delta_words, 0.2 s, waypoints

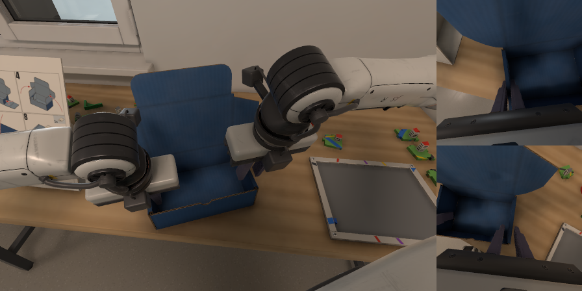R 66 358 274, -9 95 30, 96 1 26, 27. L -143 407 236, -9 95 31, 97 0 26, 9. Base. Camera 443, 0 71 70, 100 0 0

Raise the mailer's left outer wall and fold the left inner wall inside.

R left 11 up 18 near 4 tipnear 2 cw 1 tipleft 5 close 1 L down 3 near 1 tipaway 0 close 1 B500500500
